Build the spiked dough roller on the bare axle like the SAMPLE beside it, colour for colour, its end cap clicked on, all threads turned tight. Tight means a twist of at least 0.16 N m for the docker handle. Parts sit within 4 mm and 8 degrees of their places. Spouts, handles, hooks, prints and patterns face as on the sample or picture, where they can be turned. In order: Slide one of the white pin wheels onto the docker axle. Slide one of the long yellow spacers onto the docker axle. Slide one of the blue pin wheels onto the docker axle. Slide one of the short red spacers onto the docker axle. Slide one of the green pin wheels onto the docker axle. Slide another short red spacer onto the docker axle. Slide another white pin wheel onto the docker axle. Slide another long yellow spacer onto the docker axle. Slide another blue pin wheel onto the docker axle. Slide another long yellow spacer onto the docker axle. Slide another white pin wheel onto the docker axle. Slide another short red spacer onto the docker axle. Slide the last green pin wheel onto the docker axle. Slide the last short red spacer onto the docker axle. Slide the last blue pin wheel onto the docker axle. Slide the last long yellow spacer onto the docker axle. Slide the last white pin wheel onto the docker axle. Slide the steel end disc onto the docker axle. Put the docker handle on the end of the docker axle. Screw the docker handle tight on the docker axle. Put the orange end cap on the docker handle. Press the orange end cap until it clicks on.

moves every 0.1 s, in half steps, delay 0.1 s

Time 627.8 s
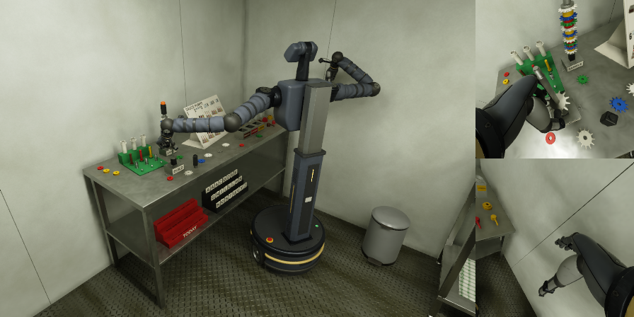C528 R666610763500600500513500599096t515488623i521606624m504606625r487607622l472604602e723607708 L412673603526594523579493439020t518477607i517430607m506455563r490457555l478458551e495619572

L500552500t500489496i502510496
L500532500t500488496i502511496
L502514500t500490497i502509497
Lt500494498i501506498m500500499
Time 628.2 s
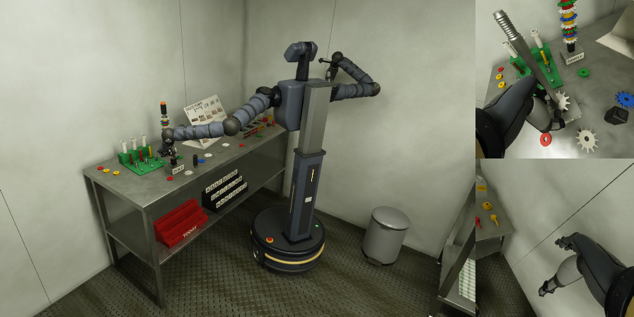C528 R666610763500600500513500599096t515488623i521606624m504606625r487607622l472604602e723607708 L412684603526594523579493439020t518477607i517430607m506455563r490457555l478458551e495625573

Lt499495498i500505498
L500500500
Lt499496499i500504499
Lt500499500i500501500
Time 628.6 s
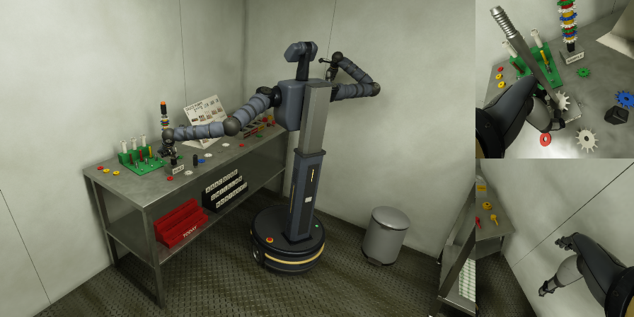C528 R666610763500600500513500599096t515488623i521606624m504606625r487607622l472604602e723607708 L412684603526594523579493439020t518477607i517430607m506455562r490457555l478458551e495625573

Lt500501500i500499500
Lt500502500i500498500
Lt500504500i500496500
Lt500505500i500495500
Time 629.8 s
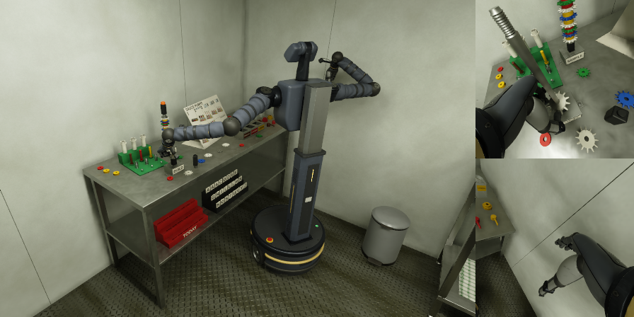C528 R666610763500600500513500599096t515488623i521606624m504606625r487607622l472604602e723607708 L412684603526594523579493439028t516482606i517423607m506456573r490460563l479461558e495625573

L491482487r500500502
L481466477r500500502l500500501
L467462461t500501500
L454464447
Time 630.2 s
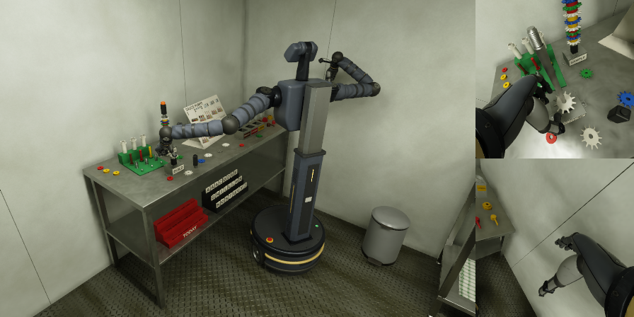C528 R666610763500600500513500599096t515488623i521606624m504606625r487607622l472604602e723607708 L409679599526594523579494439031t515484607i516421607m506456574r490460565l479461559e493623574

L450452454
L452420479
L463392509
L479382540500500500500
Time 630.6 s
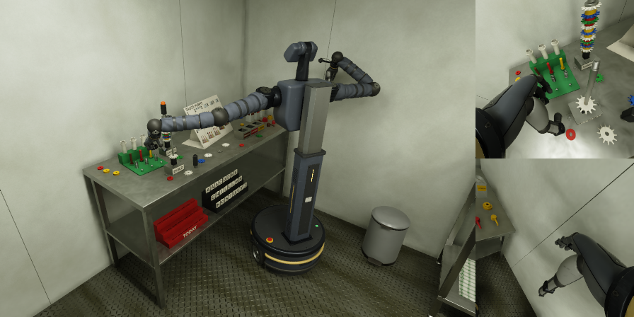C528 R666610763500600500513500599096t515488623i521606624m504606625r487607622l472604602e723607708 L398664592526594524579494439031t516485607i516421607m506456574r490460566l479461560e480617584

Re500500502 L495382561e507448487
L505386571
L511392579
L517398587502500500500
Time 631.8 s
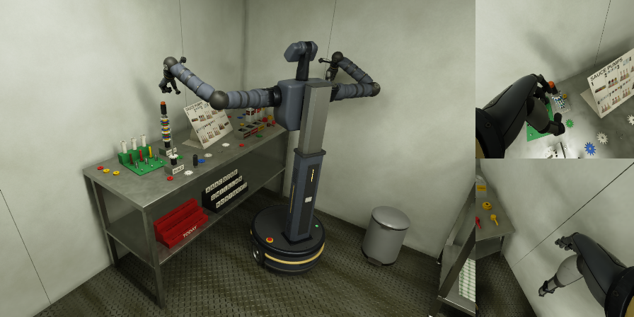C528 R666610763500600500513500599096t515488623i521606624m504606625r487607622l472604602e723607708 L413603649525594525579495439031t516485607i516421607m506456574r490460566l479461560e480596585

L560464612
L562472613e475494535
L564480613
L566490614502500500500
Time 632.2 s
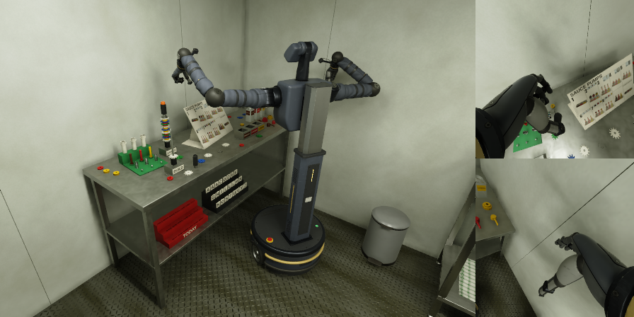C528 R666610763500600500513500599096t515488623i521606624m504606625r487607622l472604602e723607708 L427596674525593526579496439031t516485607i516421607m506456574r490460566l479461560e474594591

L568500614
L570510613502500499500
L571518611
L570528607502500499500e460562608
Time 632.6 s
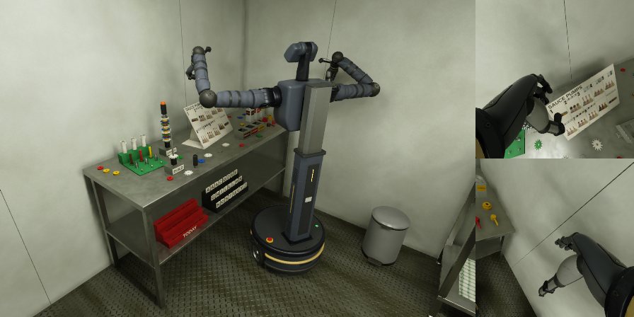C528 R666610763500600500513500599096t515488623i521606624m504606625r487607622l472604602e723607708 L443597699525593527579496439031t516485607i516421607m506456574r490460566l479461560e464600607

L572534605e475544599
L573542601502500500500e485538591
L572548599
L570558596502500500500
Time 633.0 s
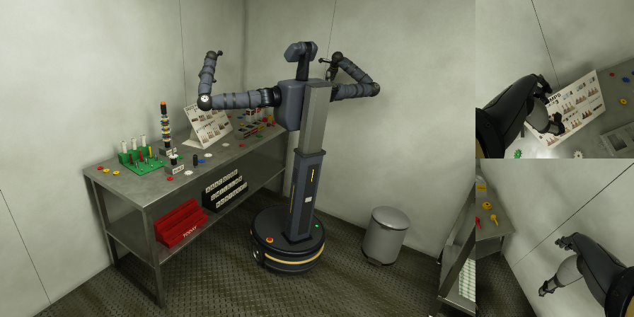C528 R666610763500600500513500599096t515488623i521606624m504606625r487607622l472604602e723607708 L459605722525593528579497439031t516485607i516421607m506456574r490460566l479461560e458612630

L569564594
L568570591
L567576587502500500500
L566580583
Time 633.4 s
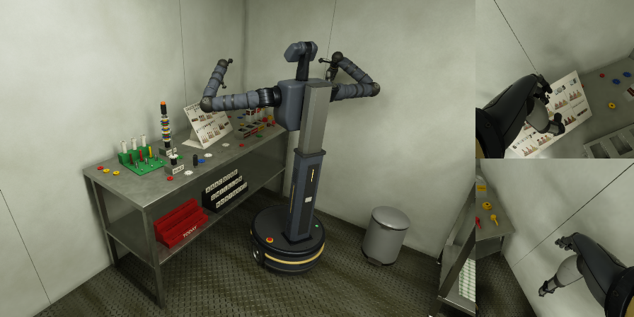C528 R666610763500600500513500599096t515488623i521606624m504606625r487607622l472604602e723607708 L474620743525592529579498439031t516485607i516421607m506456574r490460566l479461560e459621650

L562584580502500499500
L559588577
L557592574502500500500
L558594573e535544550
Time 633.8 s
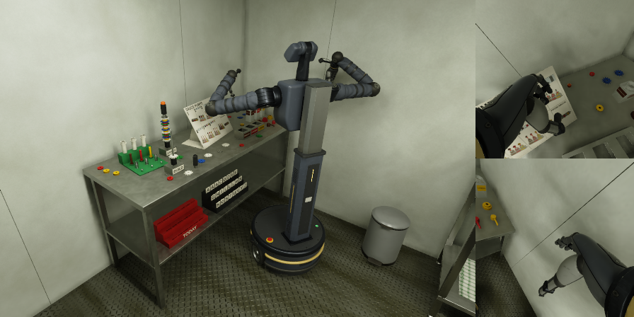C528 R666610763500600500513500599096t515488623i521606624m504606625r487607622l472604602e723607708 L488639761525592530579498439031t516485607i516421607m506456574r490460566l479461560e465631664

L557598568502500500500e538544547
L554600565e541546541
L552602565502500500500e545546540
L548604564e550546539
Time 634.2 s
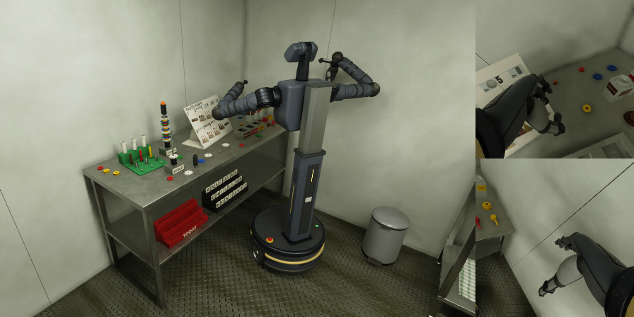C528 R666610763500600500513500599096t515488623i521606624m504606625r487607622l472604602e723607708 L501661777525592531579499439031t516485607i516421607m506456574r490460566l479461560e474641675

L546608561e555544537
L545608559502498500500e557540535
L542602552e556536533
L533588541502500500500e549530527
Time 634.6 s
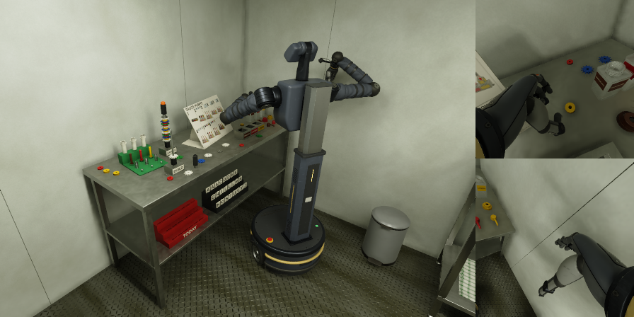C528 R666610763500600500513500599096t515488623i521606624m504606625r487607622l472604602e723607708 L511685790525592531579499439031t516485607i516421607m506456574r490460566l479461560e486650684

L521562530e536518520
L507530514
L500508502
hold
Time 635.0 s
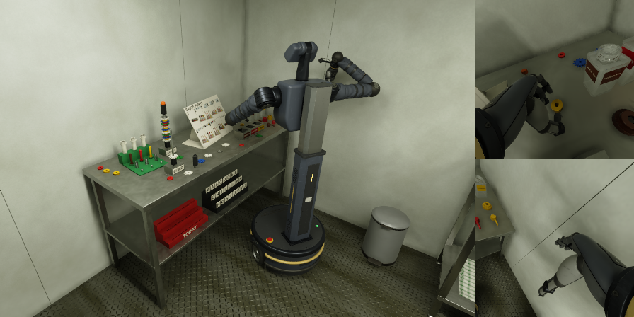C528 R666610763500600500513500599096t515488623i521606624m504606625r487607622l472604602e723607708 L516696796525592532579500439031t516485607i516421607m506456574r490460566l479461560e494655689

L498498500
hold
hold
L498498501
hold
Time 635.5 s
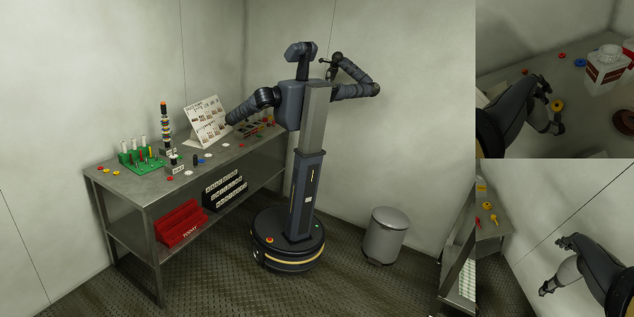C528 R666610763500600500513500599096t515488623i521606624m504606625r487607622l472604602e723607708 L515696796525591532579500439031t516485607i516421607m506456574r490460566l479461560e494655689

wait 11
L500500498
hold
hold
hold
L497516503t500497500i500501500
L494534507t501493499i501507499m500500499r500500499l500499499
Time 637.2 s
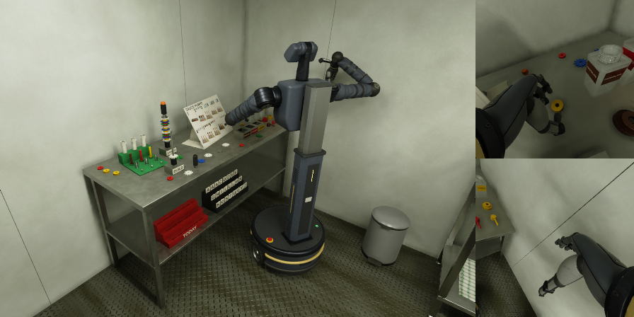C528 R666610763500600500513500599096t515488623i521606624m504606625r487607622l472604602e723607708 L515695796525591532579500439031t516485607i516421607m506456574r490460566l479461560e494655689

L493542504t500498499i500504500m500500501r500501500l500499500
L493540504t501495499i501505499m500500499r500500499
L498532501t501488497i502511497m500500497r500500498l501500498
L500522500t501500500i500499500m500500501r500500501l501500500
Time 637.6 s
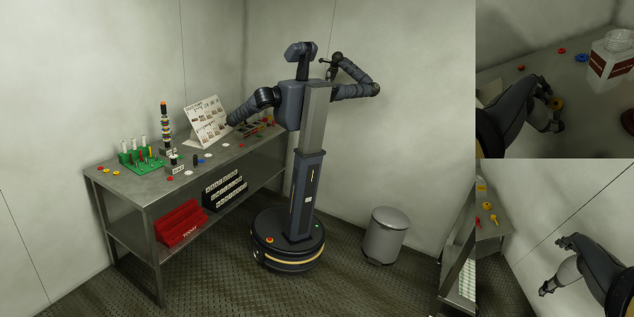C528 R666610763500600500513500599096t515488623i521606624m504606625r487607622l472604602e723607708 L514704797525592532579500439024t516480606i516426607m506456574r490460566l478461559e496657689

L500512500t500504501m500500501
Lt500508501i499493502m500500502
Lt499504501i499498501
Lt500501500
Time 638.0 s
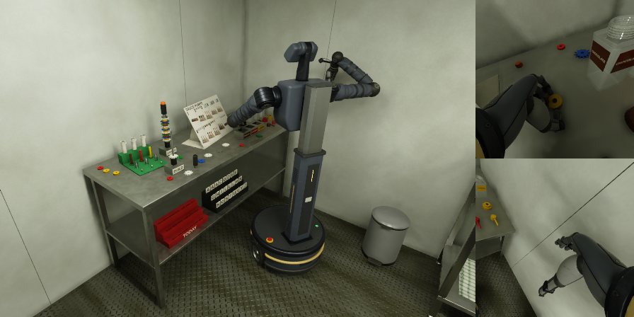C528 R666610763500600500513500599096t515488623i521606624m504606625r487607622l472604602e723607708 L514707797525591532579500439024t517480606i517426607m506456574r490460566l479461559e498658689

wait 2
Lt500496500i500504500
Lt501491500i501508500
Lt500494499i501506498m500500499r500500499l500500499
L502500500t500501500i500502500m500500501r500499500l500501500
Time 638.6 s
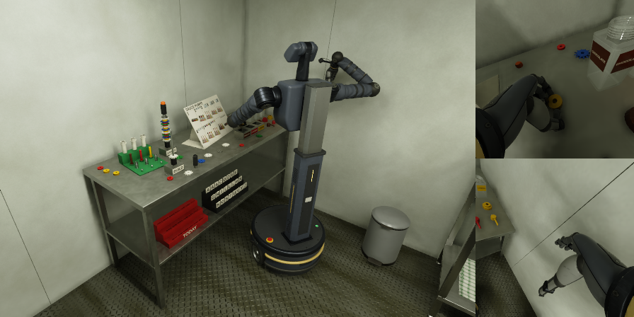C528 R666610763500600500513500599096t515488623i521606624m504606625r487607622l472604602e723607708 L514707797525591532579500439017t517476607i517431608m506456574r490460566l479461559e498658689

Lt500501499i501503499m500500501
Lt501491497i502512496m500500498r500500498l500500499
Lt502480492i504520490r500500497l501500497
Lt502478491i504520489m500500497
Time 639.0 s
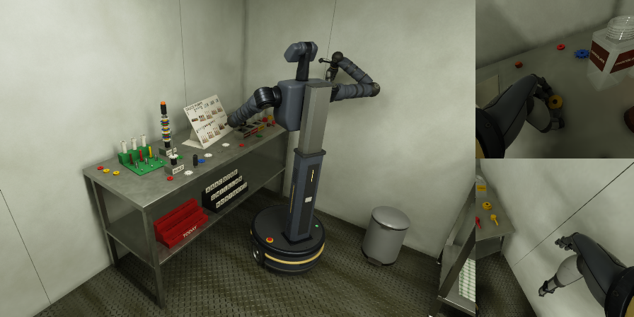C528 R666610763500600500513500599096t515488623i521606624m504606625r487607622l472604602e723607708 L514707797525591532579500439016t517475606i518434607m506456573r490460565l479461559e498658689

Lt502477490i504522488m500500497r500500497l501499497
Lm500500497r500500497
Lt501478490i504521489m500500497l500500498
Lt500480490i504520489m500500497r500500497l500500498
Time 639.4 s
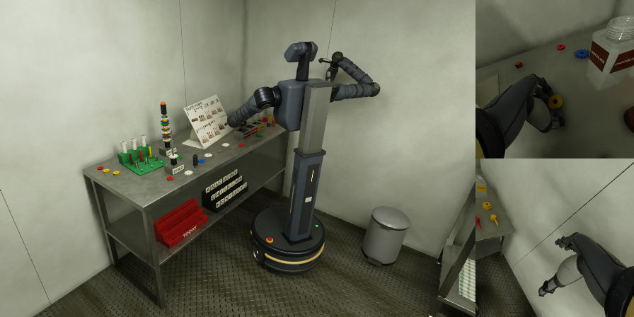C528 R666610763500600500513500599096t515488623i521606624m504606625r487607622l472604602e723607708 L514707797525591532579500439015t518475607i517434608m506456569r490460561l479460555e498658689

Lt500481491i503519490m500500497l500500498
Lt500483492i502518490m500500497r500499497l500499498
L498500500t500484493i503516492m500500497l500499498
Lt500485493m500500497r500499498
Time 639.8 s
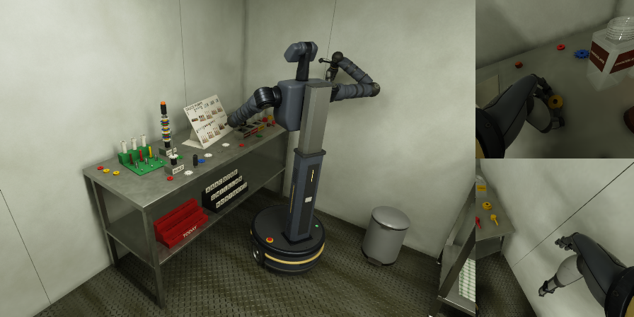C528 R666610763500600500513500599096t515488623i521606624m504606625r487607622l472604602e723607708 L514707797525591532579500439015t518475607i518434608m506456566r490459558l479460553e498658689

Lt500486494i502515493m500499498r500499498l500499499
Ll500499499
Li501514493m500499499r499499499
Lt500487494r499499499
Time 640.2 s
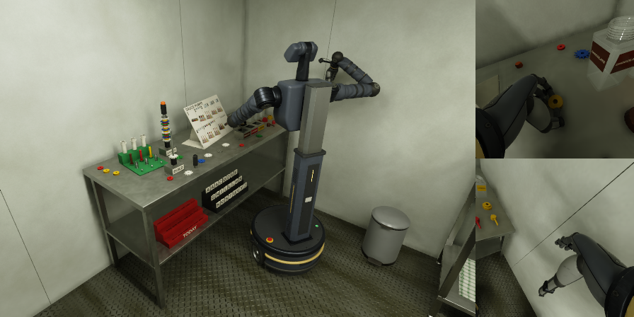C528 R666610763500600500513500599096t515488623i521606624m504606625r487607622l472604602e723607708 L514707797525591532579500439015t518474607i518434608m506455563r490458556l478459551e498658689

hold
L500496500
L500476500500498498500t500488495r500499500
L499450498502496499500
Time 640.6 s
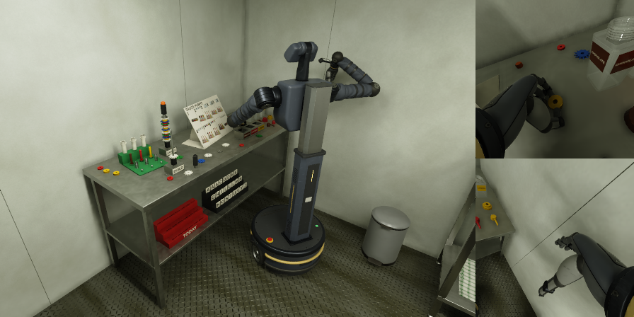C528 R666610763500600500513500599096t515488623i521606624m504606625r487607622l472604602e723607708 L514706797525591532579500439015t518475607i517434608m506455563r490458556l478458551e498658689

L495424486500492500500e476478498
L490408473500486502500t499488495e470474496
L482406458500482500500e466478487
L475414444500480500500e464484479
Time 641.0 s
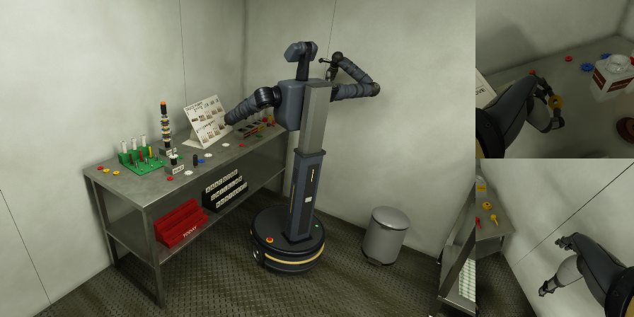C528 R666610763500600500513500599096t515488623i521606624m504606625r487607622l472604602e723607708 L512689793522591535584501446015t518475607i517434608m506455563r490457556l478458551e493654688

L470426431498478500500e462488470
L465436419498476500500e462490463
L462446414498476500500
L459454409500474500500
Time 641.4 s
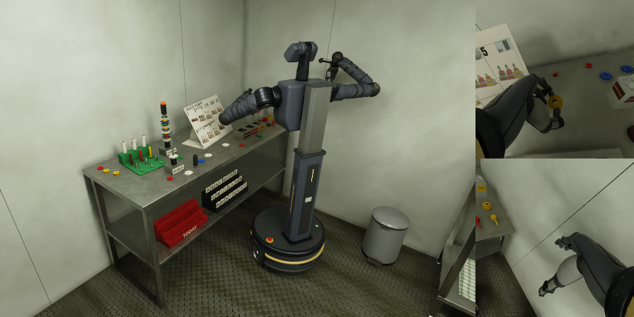C528 R666610763500600500513500599096t515488623i521606624m504606625r487607622l472604602e723607708 L505673777516591538592500461015t517475607i517434608m506455563r490457556l478458551e484651681

L458462407500472500500
L456468406498472500500
L456472406498470500500e468490448
L456476404498468500500e468488447
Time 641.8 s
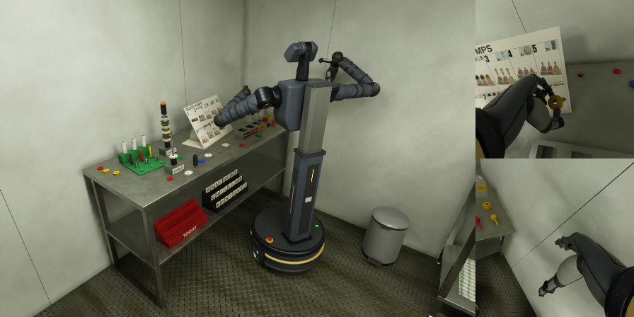C528 R666610763500600500513500599096t515488623i521606624m504606625r487607622l472604602e723607708 L495664757508591541598500481015t517475607i517434608m506455563r490457556l478458551e477651670

L454478404498468500500e469484445
L454478404498468500500e449442440
L454480404498468500500e434396434
L450482403498466500500e442388427
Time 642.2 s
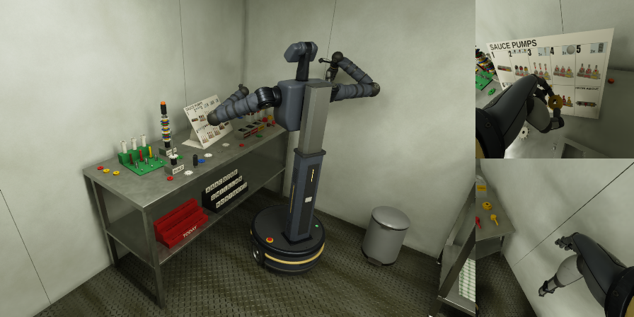C528 R666610763500600500513500599096t515488623i521606624m504606625r487607622l472604602e723607708 L485659736498591541600500505015t517475607i517434608m506455563r490457556l478458551e468644658

L450486403498464500500e459402426
L452486403498464500500e472414423
L452486403498466500500e485428420
L452486403498466500500e496442418
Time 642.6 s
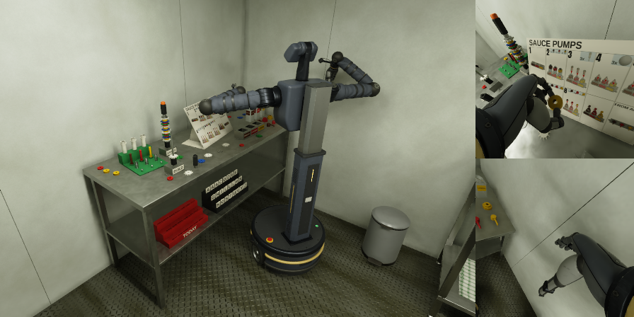C528 R666610763500600500513500599096t515488623i521606624m504606625r487607622l472604602e723607708 L474656714487591539595500531015t517475607i517434608m506455563r490457556l478458551e459622642

L452486403500464500500e505454417
L452486405500464500500
L452486405498466500500
L451486407498468500500
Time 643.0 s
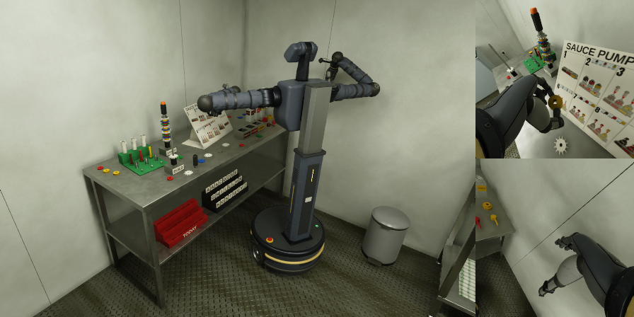C528 R666610763500600500513500599096t515488623i521606624m504606625r487607622l472604602e723607708 L463653693477591535583500555015t517475607i517434608m506455563r490457556l478458551e459611622

L453486408500468500500
L453486408500466500500
L452484405498468500500
L451484407498470500500
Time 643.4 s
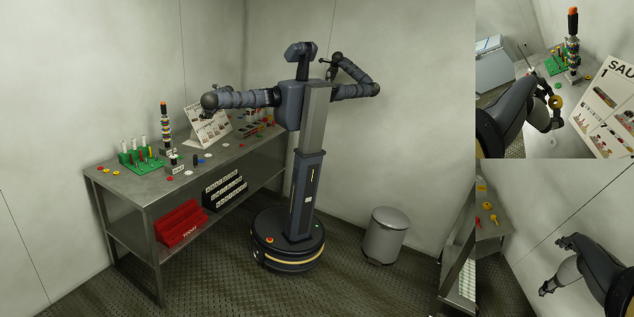C528 R666610763500600500513500599096t515488623i521606624m504606625r487607622l472604602e723607708 L452649672469591528567500574015t517475607i517434608m506455563r490457556l478458551e466602603

L451484407500470500500
L451484407500470500500
L454484406500470500500
L454484406500472500500e552482451
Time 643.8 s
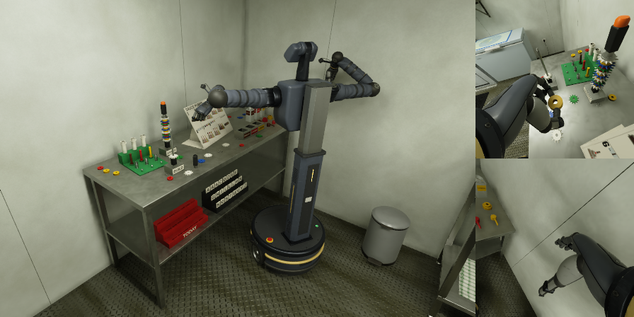C528 R666610763500600500513500599096t515488623i521606624m504606625r487607622l472604602e723607708 L441646651464591520548499588015t517475607i517434608m506455563r490457556l478458551e478594587

L454484406500474500500e548490458
L454482406500476502500
L456482404498478501500
L458482405498478500500
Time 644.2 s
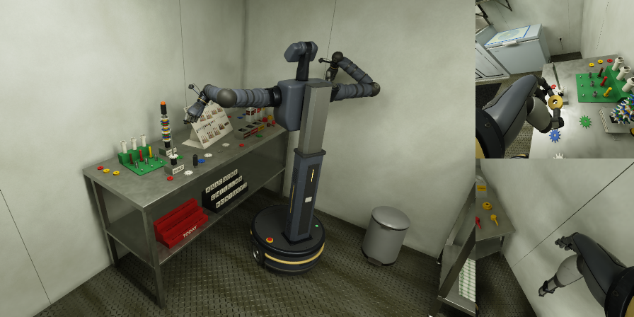C528 R666610763500600500513500599096t515488623i521606624m504606625r487607622l472604602e723607708 L430642629461591513530500595015t517475607i517434608m506455563r490457556l478458551e489591577

L460484405500480500500
L464484406500482500500
L473486421500486502500
L482490442500490502500
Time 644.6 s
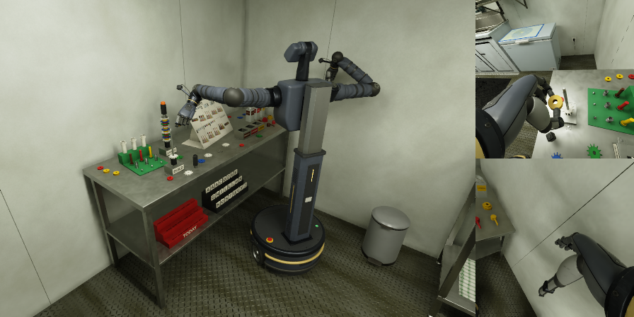C528 R666610763500600500513500599096t515488623i521606624m504606625r487607622l472604602e723607708 L422639608460591507516499599015t517475607i517434608m506455563r490457556l478458551e498588571

L489494470
hold
L500500502
hold
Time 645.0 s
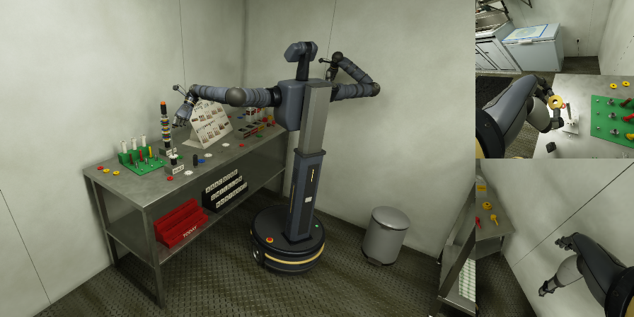C528 R666610763500600500513500599096t515488623i521606624m504606625r487607622l472604602e723607708 L420638602459591506513500599015t517475607i517434608m506455563r490457556l478458551e501587570

hold
L479502503
L461504507498500500500
L465510508
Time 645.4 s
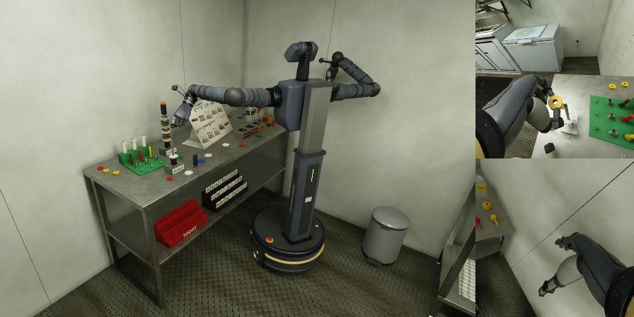C528 R667610763500600500513500599096t515488623i521606624m504606625r487607622l472604602e723607708 L417638603459591505513500599015t517475607i517434608m506455563r490457556l478458551e499587571

L482516506
L496520501
L500524498
L500526498
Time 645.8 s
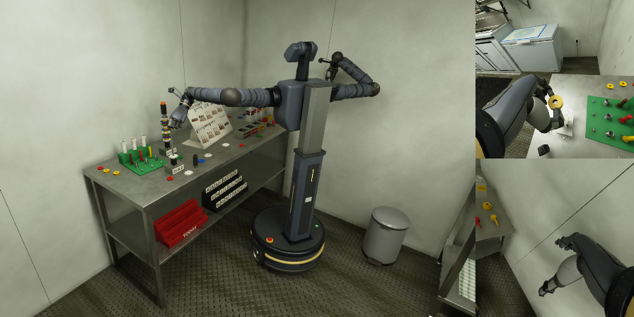C528 R666610763500600500513500599096t515488623i521606624m504606625r487607622l472604602e723607708 L413642604460591505513501599015t517475607i517434608m506455563r490457556l478458551e495588573

L500526500
L500518500
hold
hold
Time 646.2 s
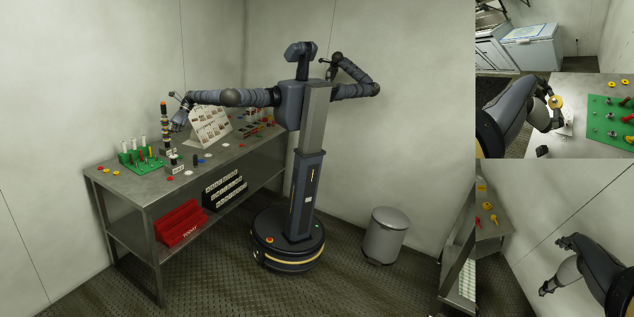C528 R666610763500600500513500599096t515488623i521606624m504606625r487607622l472604602e723607708 L413647603459591505513501599015t517475607i517434608m506455563r490457556l478458551e494589573

hold
hold
hold
L500522500
L500548500
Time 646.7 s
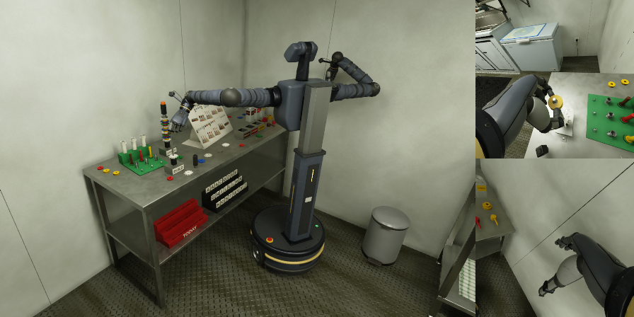C528 R666610763500600500513500599096t515488623i521606624m504606625r487607622l472604602e723607708 L413646603459591505513501599015t517475607i517434608m506455563r490457556l478458551e494589573

L500568500e489518503
L500580500
L498584500
L500582500
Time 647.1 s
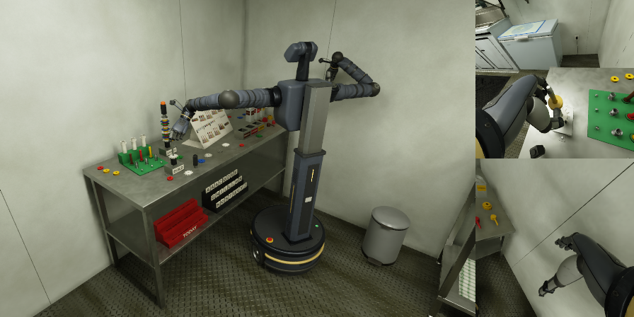C528 R666610763500600500513500599096t515488623i521606624m504606625r487607622l472604602e723607708 L413660603459591505513501599015t517475607i517434608m506455563r490457556l478458551e491592575

L500576500
L500568500
L500548500
L502530500500500498500
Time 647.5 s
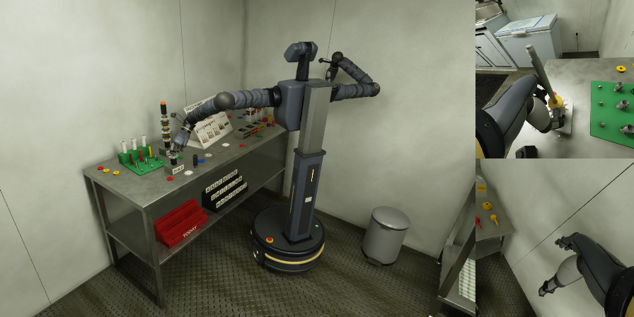C528 R666610763500600500513500599096t515488623i521606624m504606625r487607622l472604602e723607708 L413678603459591505513501599015t517475607i517434608m506455563r490457556l478458551e486595579

hold
L500502500
hold
hold
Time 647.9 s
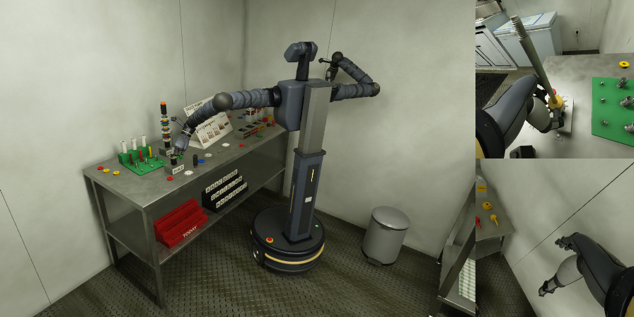C528 R666610763500600500513500599096t515488623i521606624m504606625r487607622l472604602e723607708 L413682603460591505513500599015t517475607i517434608m506455563r490457556l478458551e484596580

hold
hold
Lt499494497i501507497
Lt499500500i500501500
Lt500502500i500499500
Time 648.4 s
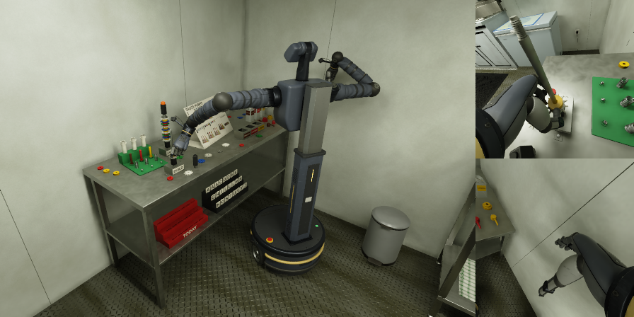C528 R666610763500600500513500599096t515488623i521606624m504606625r487607622l472604602e723607708 L413682603460592505513500599015t517474607i517433608m506455563r490457556l478458551e484596580

Lt500503500i500497500
Lt500504500i500496500
Lt499506500i499493500m500501503r500501502l500501501
Lt499503500i499495500m500501507r500500504l501503503
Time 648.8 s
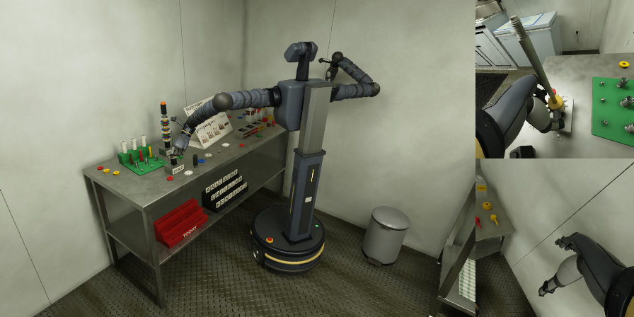C528 R666610763500600500513500599096t515488623i521606624m504606625r487607622l472604602e723607708 L413682603460592505513500599020t517477607i517430608m506455563r490457556l478458551e484596580

Lm500502507r500501504l501502505
Lt500499499i500500499m500501507r500503504
Lm500500505r500502504l500500502
Lr500501504l500500502
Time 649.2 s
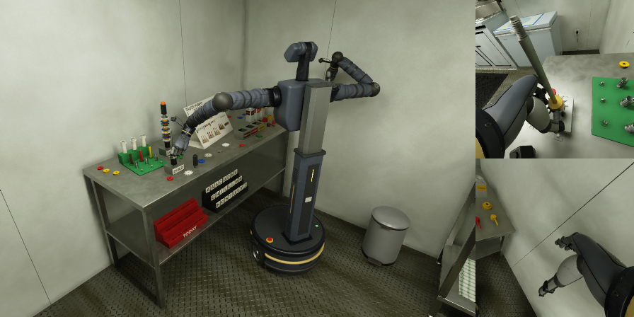C528 R666610763500600500513500599096t515488623i521606624m504606625r487607622l472604602e723607708 L413682603460592505513500599024t516480607i516426608m506457570r490458561l479461555e484596580

Lm500499502r500500504
Lr500500502l501500502
Lr500500502
Ll500500502
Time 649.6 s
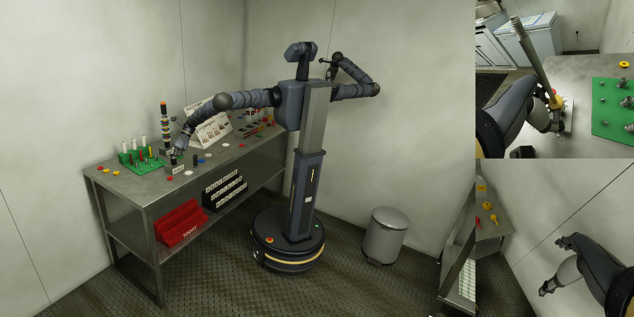C528 R666610763500600500513500599096t515488623i521606624m504606625r487607622l472604602e723607708 L413682603460592505513500599024t516480606i516426607m506456574r490460565l479461558e484596580

L504492499t500505501i500495500l500500502
L511476499
L528470497t500504501
L551474492
